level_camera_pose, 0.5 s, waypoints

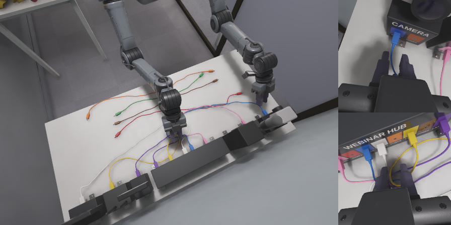R 45 706 132, 15 82 -55, -97 0 -26, 23. L 478 708 318, 31 82 -49, -84 -1 -54, 23. Base. Camera 794, 1 94 34, 100 -2 0
R511677283515582445403500474023 L619677330531582451416499446023 B500500500

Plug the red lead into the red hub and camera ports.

R464678293485582445404500527026 L603679345552582475457499410031
